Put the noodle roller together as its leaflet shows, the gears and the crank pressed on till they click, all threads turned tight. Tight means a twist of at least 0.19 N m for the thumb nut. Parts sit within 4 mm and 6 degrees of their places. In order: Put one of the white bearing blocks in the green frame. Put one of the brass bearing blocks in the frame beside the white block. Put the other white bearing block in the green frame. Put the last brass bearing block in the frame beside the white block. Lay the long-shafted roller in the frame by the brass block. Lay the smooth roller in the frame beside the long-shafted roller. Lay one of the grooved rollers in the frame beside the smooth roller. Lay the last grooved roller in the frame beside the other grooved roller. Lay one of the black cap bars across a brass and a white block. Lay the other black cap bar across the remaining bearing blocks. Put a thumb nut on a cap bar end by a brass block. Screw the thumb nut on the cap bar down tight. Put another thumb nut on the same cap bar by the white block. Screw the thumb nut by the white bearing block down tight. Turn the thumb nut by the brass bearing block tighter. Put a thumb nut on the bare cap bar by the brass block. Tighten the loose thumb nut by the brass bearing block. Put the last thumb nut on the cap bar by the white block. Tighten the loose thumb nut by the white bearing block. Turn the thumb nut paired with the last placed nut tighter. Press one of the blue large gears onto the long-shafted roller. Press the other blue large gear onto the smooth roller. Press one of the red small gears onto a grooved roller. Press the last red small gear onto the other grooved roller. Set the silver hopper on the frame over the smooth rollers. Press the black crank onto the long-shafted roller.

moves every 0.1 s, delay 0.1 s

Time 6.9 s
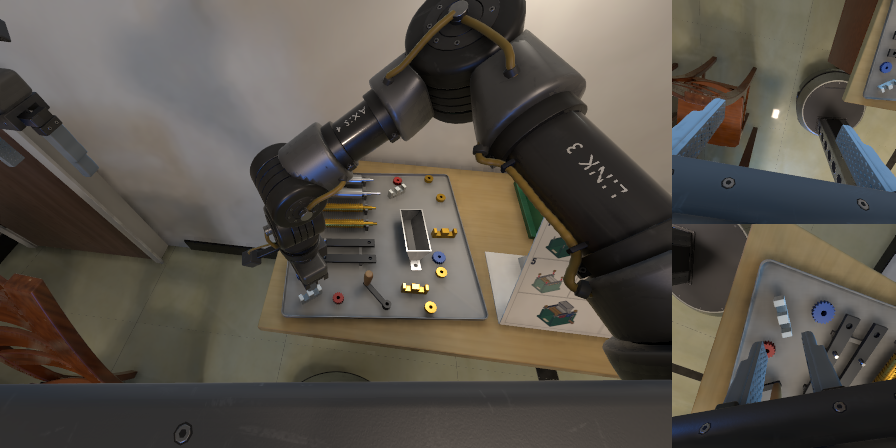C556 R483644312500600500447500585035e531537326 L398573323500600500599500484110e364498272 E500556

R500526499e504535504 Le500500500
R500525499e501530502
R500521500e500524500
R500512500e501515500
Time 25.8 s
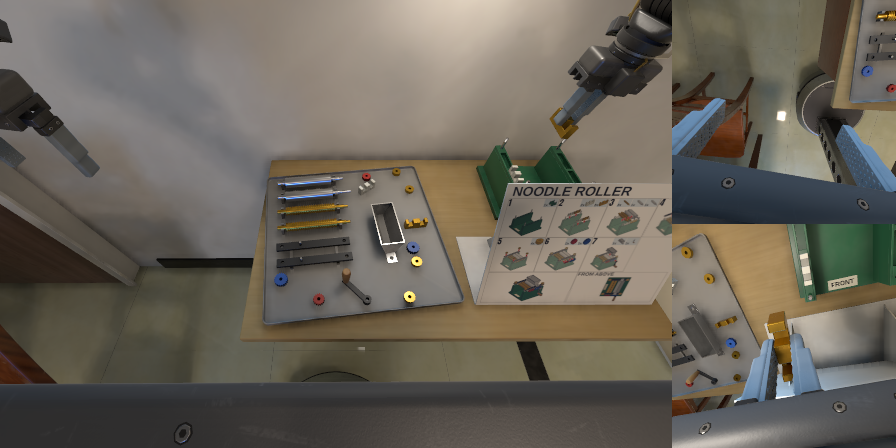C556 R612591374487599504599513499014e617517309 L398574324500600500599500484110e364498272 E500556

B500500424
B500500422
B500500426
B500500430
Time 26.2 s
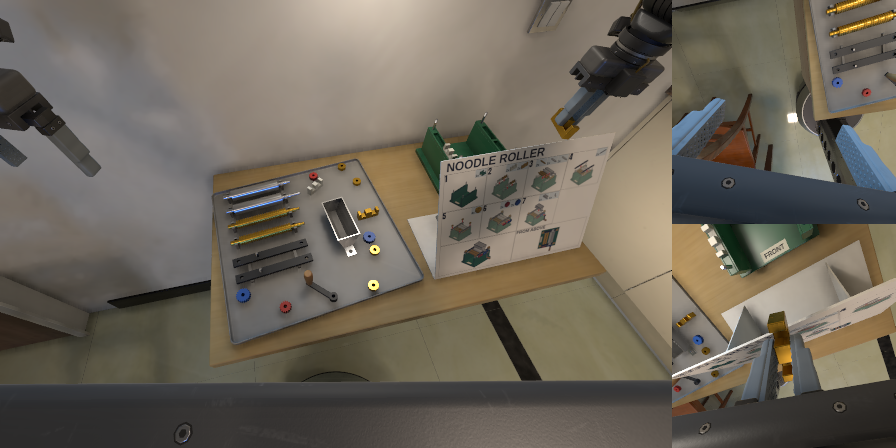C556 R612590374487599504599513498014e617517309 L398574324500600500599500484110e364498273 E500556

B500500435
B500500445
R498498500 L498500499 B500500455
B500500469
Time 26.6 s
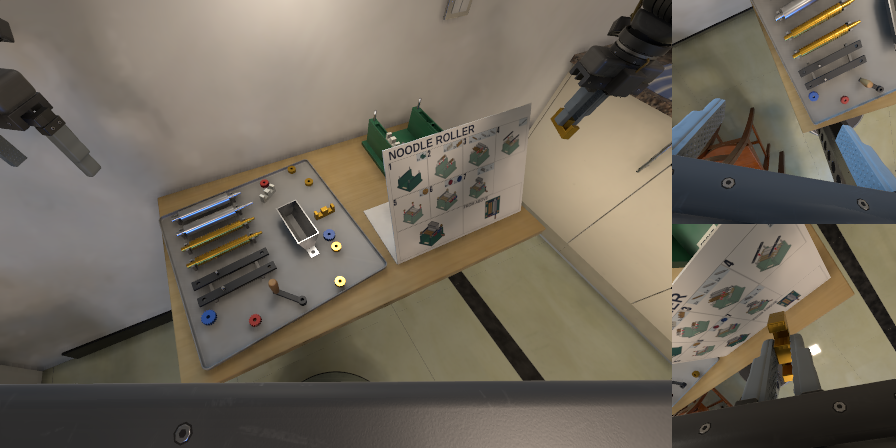C556 R612591374487599504599513498014e617517309 L398574324500600500599500484110e364498273 E500556

L498500499 B500500482
R497499500 B501500495
R497499501500499499500 L497500498 B505500510
B511500527
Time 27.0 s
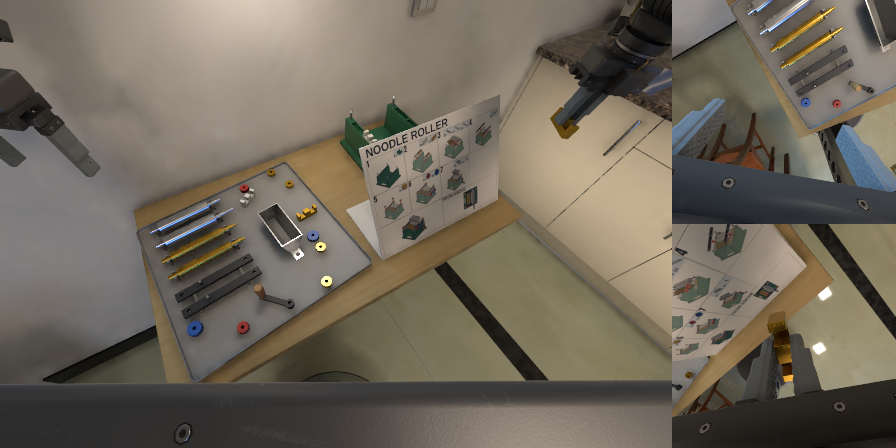C556 R612591374487599504599514498014e616517309 L398573324500600500599500484110e363498273 E500556

R497499502 B517501543
R496500503 L497502502 B523501555
B527501563
R498499502 B531502570
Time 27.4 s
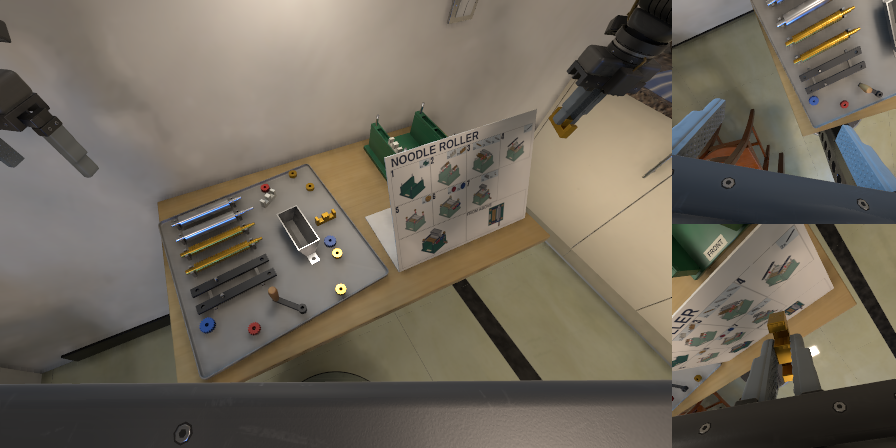C556 R611590375487599504599513499014e616517310 L397573323500600500599500484110e363498272 E500556

B532502575
B532502574
R499499499 L498500499 B530502569
B527502564
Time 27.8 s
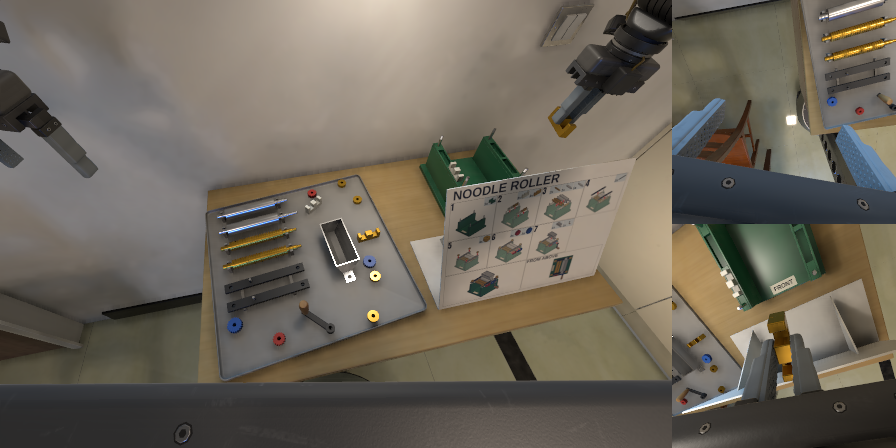C556 R611590375487599503599513499014e615517310 L397574323500600500599500484110e363498271 E500556

B523501554
L501499498 B518501540
R502498497 L502499498 B512501525
B505500511
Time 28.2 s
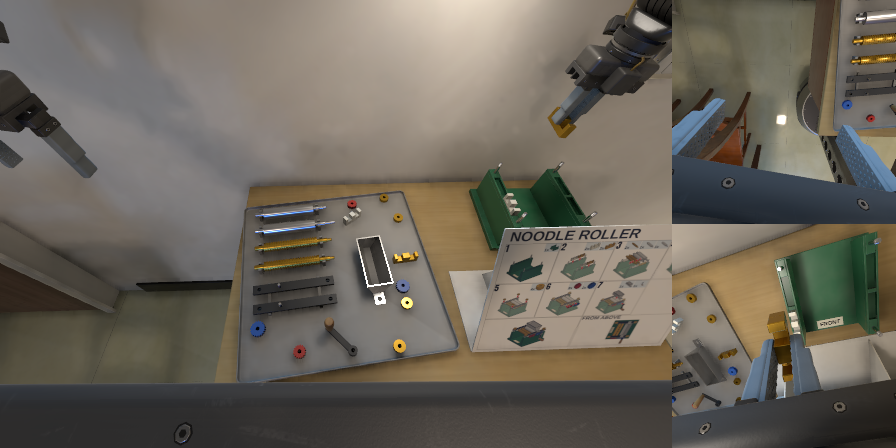C556 R612591375488599503599512499014e616517310 L397574323500600500599499484110e364498271 E500556

R504499496 L503498498
hold
L501499499
hold
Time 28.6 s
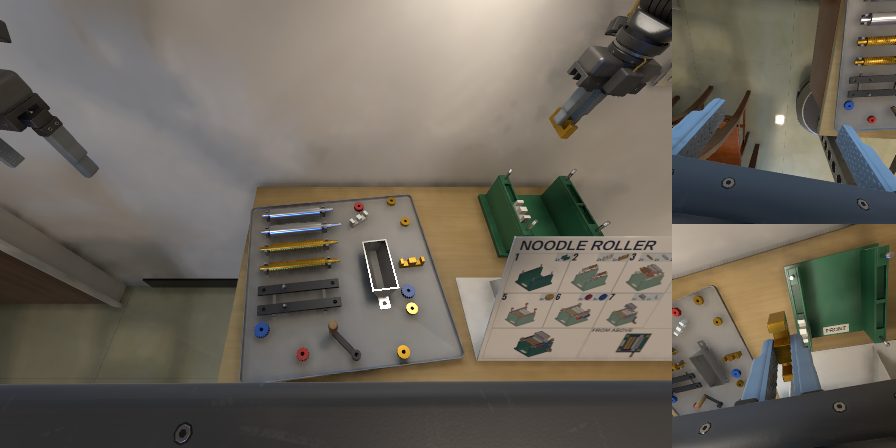C556 R612591374487599504599513499014e616517310 L398573323500600500599500484110e363498272 E500556

R498499501
hold
hold
hold
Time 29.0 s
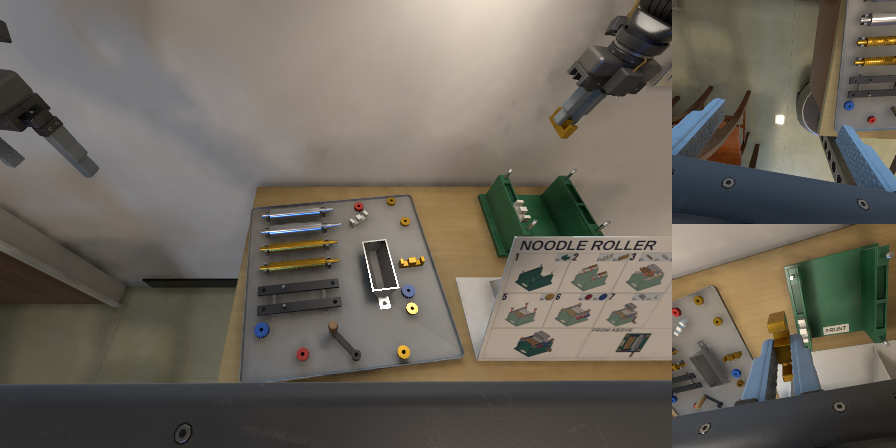C556 R612591374487599504599513499014e617517309 L398574323500600500599500484110e364498272 E500556

hold
hold
R499509500
R500520499
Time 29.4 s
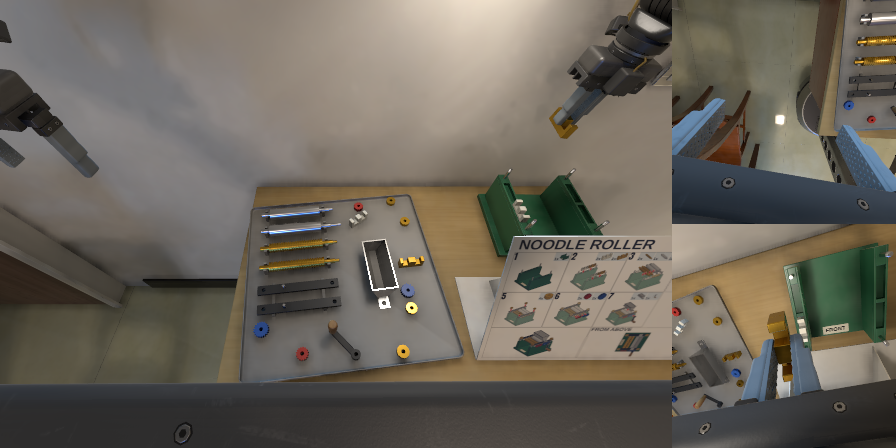C556 R612590374487599504599513499014e616517310 L398574323500600500599500484110e363498272 E500556

R501537499
R501550499
R501561499
R501565499
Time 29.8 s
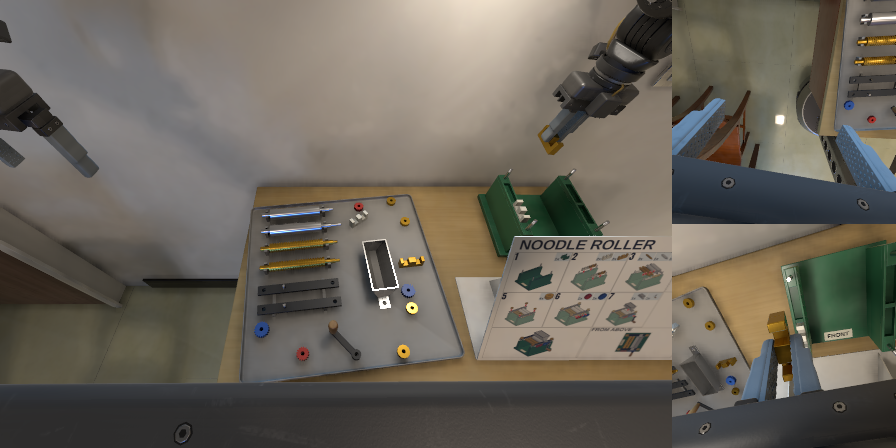C556 R612604374487599503599513499014e620524311 L398574323500600500599500484110e364498272 E500556

R500562499
R500556499
R500543498
R500527499
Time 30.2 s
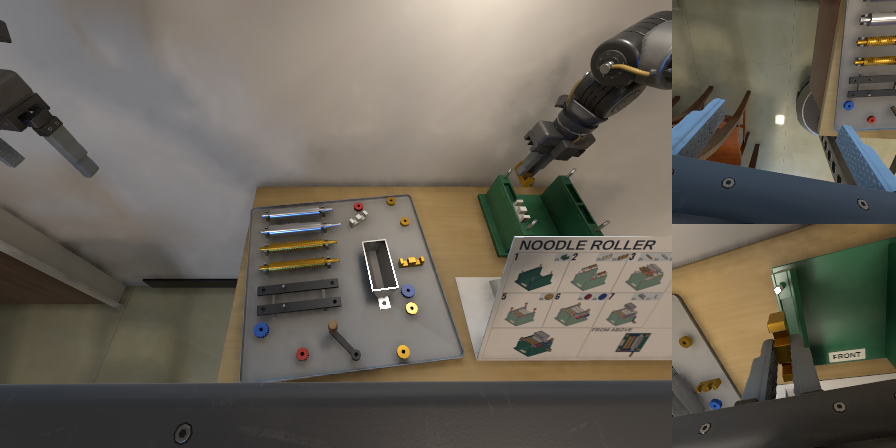C556 R612629374487599503599513499014e622540312 L398574323500600500599500484110e363498272 E500556

R500512500
R500504499
hold
hold
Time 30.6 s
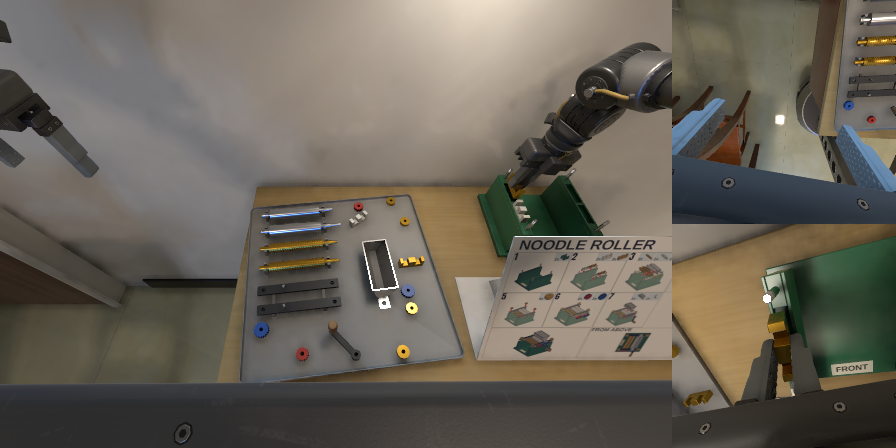C556 R612637374487599504599513499014e622545313 L398574323500600500599500484110e363498272 E500556

hold
hold
R500500501
R501502501
R501505501
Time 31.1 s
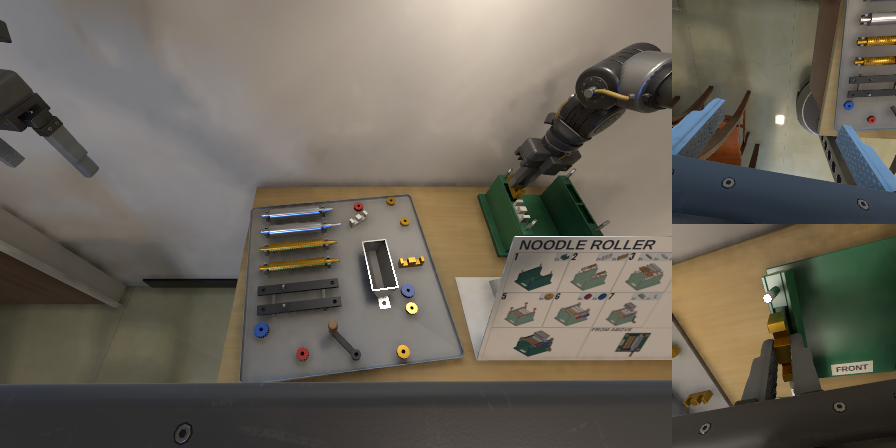C556 R612637374487599504599513499014e622545313 L398574323500600500599500484110e363498272 E500556

R501505501
R500504501
R500503500
R500502499
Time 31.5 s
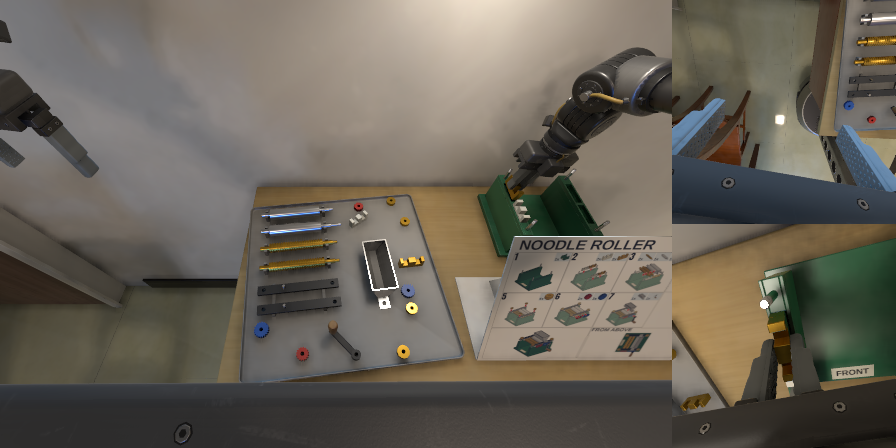C556 R612639374487599504599513499014e621546314 L398574323500600500599500484110e363498272 E500556

R501500499
R502499497
R502500497499500498500
R501500498498500495500
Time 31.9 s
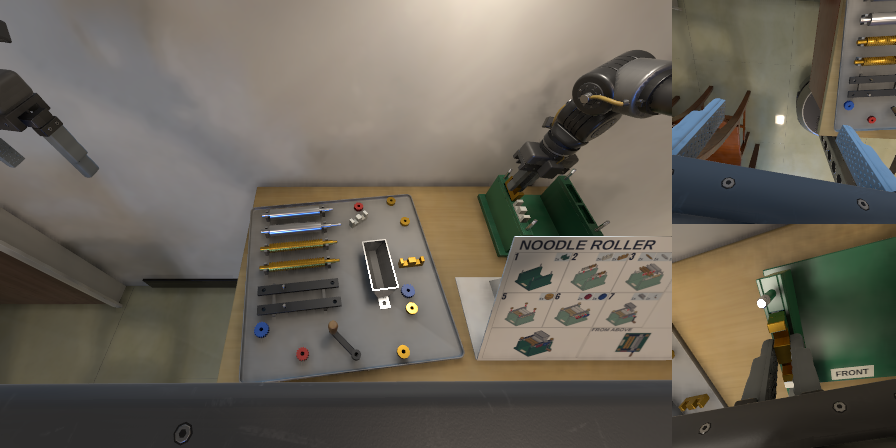C556 R613640374487599504599513499014e622546313 L398574323500600500599500484110e364498272 E500556

R501501500497500492500
R500502500497500490500
R500503500498500492500
R500504500e495507504
